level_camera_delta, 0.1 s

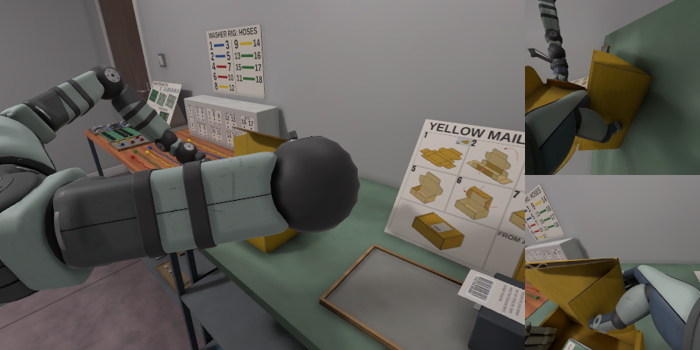R 64 305 700, -62 47 63, 72 3 69, 49, tips 11 0 104, 17 62 106, 4 60 105, -10 60 102. L -120 440 796, 45 88 14, -65 21 73, 3, tips 10 -35 102, 17 -49 105, 3 -50 105, -11 -52 102. Base. Camera 1317, -3 41 91, 100 6 0

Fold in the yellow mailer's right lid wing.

R502502504500500500494t501501500i500494500m500495500r500495500 L497519502500499502497t509464475i499524488m501514494r501507498 B500500500
